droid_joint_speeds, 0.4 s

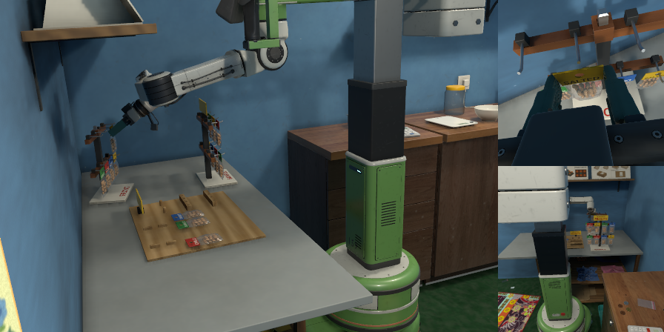R joints -9 77 93 104 -22 -82 -84, 836 -355 1075, 79 -21 -58, -27 -96 -1, 51. Torso joints 548. Base. Camera 899 1550 1459, -29 -91 -29, -95 31 -6

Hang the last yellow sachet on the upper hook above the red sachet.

[0.01, -0.03, -0.02, -0.13, 0.03, 0.13, 0.04, 0.47, 0.000, 0.000, 0.000, 0.000]
